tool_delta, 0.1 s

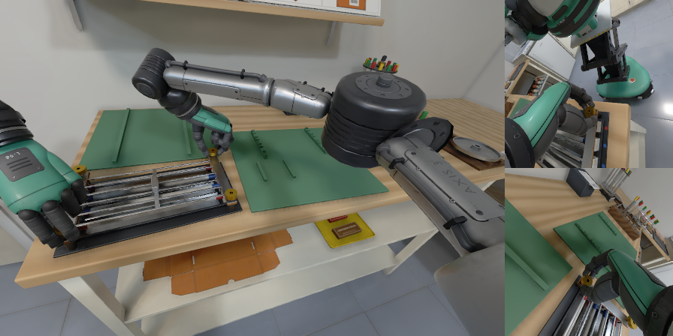R -70 311 441, 0 100 1, 84 0 54, 16, tips 13 31 124, 24 61 124, 6 63 124, -10 43 56, -22 42 51. L -273 313 193, 0 100 1, -82 0 58, 16, tips 17 -33 124, 23 -63 124, 5 -64 125, -10 -43 56, -22 -42 51. Base. Head -22 25. Camera 1185, 6 63 77, 99 -10 0

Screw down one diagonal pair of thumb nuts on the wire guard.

R501499499499498548485t506520493i499493497m500492497r500500500l500500500 L499501500500501543485t498484494i499507498m500510496r500500500l500500500 B500500500 E501500
